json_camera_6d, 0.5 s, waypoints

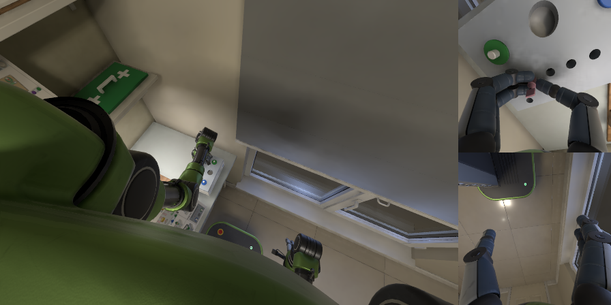R 251 474 792, 5 38 92, 42 -85 33, 126, tips 0 -75 146, 12 74 147, -12 74 147. L -152 59 1048, 4 45 89, -81 53 -23, 1, tips 0 10 129, 12 -9 131, -12 -9 131. Base. Head 25 62. Camera 1040, 0 -47 -88
{"right": {"position": [0.251, 0.474, 0.792], "rotation": [-0.908, -0.369, 0.197, 0.416, -0.848, 0.329], "gripper": 0.126, "thumb": [0.000, -0.075, 0.146], "index": [0.012, 0.074, 0.147], "middle": [-0.012, 0.074, 0.147]}, "left": {"position": [-0.152, 0.059, 1.048], "rotation": [0.581, 0.717, -0.385, -0.813, 0.533, -0.234], "gripper": 0.001, "thumb": [0.000, 0.010, 0.129], "index": [0.012, -0.009, 0.131], "middle": [-0.012, -0.009, 0.131]}, "base": [0.000, 0.000, 0.000], "head": [0.436, 1.082]}

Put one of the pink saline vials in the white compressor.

{"right": {"position": [0.251, 0.474, 0.792], "rotation": [-0.908, -0.369, 0.197, 0.416, -0.848, 0.328], "gripper": 0.126, "thumb": [0.000, -0.075, 0.146], "index": [0.012, 0.074, 0.147], "middle": [-0.012, 0.074, 0.147]}, "left": {"position": [-0.153, 0.061, 1.053], "rotation": [0.581, 0.717, -0.385, -0.813, 0.533, -0.234], "gripper": 0.011, "thumb": [0.000, 0.016, 0.129], "index": [0.012, -0.014, 0.130], "middle": [-0.012, -0.015, 0.130]}, "base": [0.000, 0.000, 0.000], "head": [0.437, 1.082]}
